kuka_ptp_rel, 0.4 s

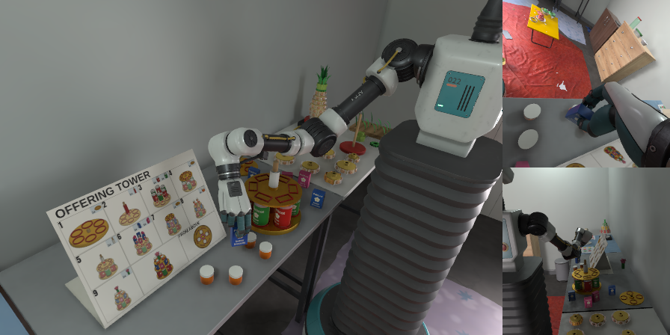R joints 36 22 70 53 -91 -62, 561 -319 144, 0 0 -100, 50 86 0, 17, tips 15 29 125, 24 62 125, 6 61 125, -10 42 56, -22 41 51. Torso joints 446. Base. Camera 1062 114 721, -67 -55 -50, -66 75 6

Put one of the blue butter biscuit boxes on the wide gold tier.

PTP_REL {A1 1.99, A2 -1.03, A3 -3.51, A4 -1.41, A5 0.39, A6 -1.25}
GRIP(2.7)
SET_base({forward -81.8, left -2.8, turn_left -3.03})
